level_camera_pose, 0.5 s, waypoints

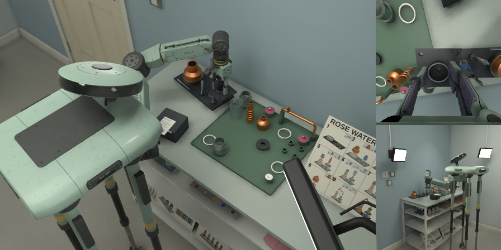R 63 1284 1356, 0 100 -1, -58 1 81, 45. Base. Camera 1442, -5 75 66, 100 7 0
R516821589500600499442501581045 B500500500

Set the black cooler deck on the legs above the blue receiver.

R509823613500600500440500580036
